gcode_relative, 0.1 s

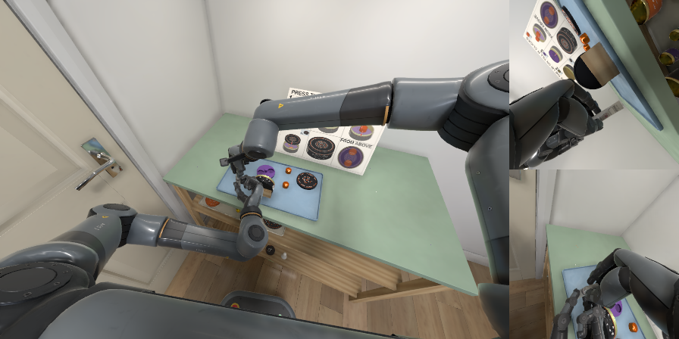R 493 120 955, -8 5 -100, 84 54 -4, 7, tips 17 33 124, 24 57 125, 6 55 125, -13 41 67. L 485 114 901, 66 75 -9, -75 66 5, 10, tips 17 -32 124, 24 -58 125, 6 -60 124, -14 -43 56. Base. Camera 128 11 1400, 65 9 -75, 14 -99 0

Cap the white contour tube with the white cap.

T1 G91 G1 X0.0 Y0.0 Z0.0 A0.0 B0.0 C0.0 S0.0
T1 M100 (thumb) 0.9 7.0 -1.8
T1 M100 (index) -0.1 -2.8 -1.8
T1 M100 (middle) 0.0 0.5 -1.7
T1 M100 (ring) 0.0 0.0 -1.1
T2 G91 G1 X0.0 Y0.0 Z0.0 A0.0 B0.0 C0.0 S0.0
